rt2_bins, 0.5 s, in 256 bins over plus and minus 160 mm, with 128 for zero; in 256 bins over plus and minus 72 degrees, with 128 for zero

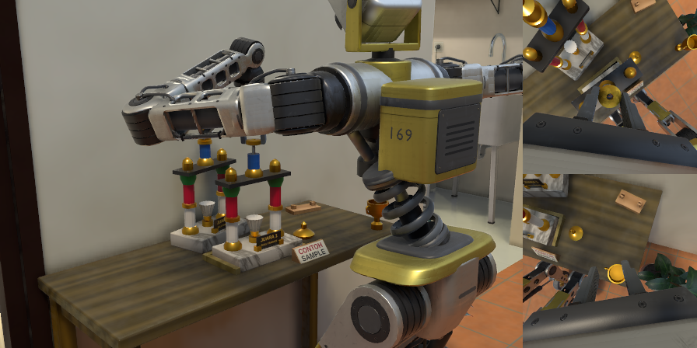R 318 -340 206, 37 20 -91, 48 -88 0, 40. L 388 19 294, 19 -24 -95, -78 -63 0, 36. Base. Camera -617 893 532, 72 -65 -24, -67 -74 -1

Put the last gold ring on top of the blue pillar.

0 128 128 128 128 128 128 163 128 128 112 128 128 128 194 128 128 128
